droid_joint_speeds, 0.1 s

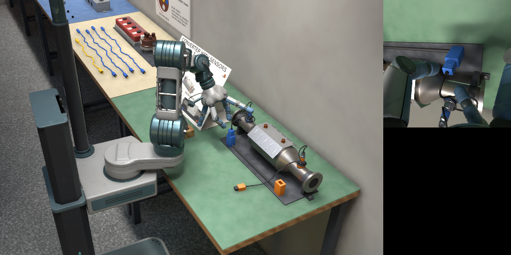R joints 19 -75 7 122 48 50 -24, 506 58 121, 31 -39 -87, 75 67 -3, 41, tips 0 -30 158, 124 0 138, 0 30 157, -124 0 138. Torso joints 577. Base. Camera -210 -1246 1118, 33 75 -57, 92 -40 0

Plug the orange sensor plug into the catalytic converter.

[0.02, -0.36, -0.49, 0.36, 0.14, 0.15, 0.05, 0.75, 0.000, 0.000, 0.000, 0.000, 0.000, 0.000, 0.000, 0.000, 0.000, 0.000, 0.000, 0.000, 0.000, 0.000, 0.000, 0.00]
